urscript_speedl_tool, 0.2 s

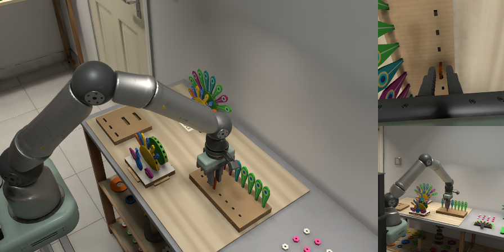R 78 897 778, 0 100 0, -82 0 -57, 19. Camera 971, 0 65 76, 100 0 0

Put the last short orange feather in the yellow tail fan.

speedl(in_tool([-0.004, -0.003, 0.001, 0.00, 0.00, 0.00]), a=5)
rq_move(240)
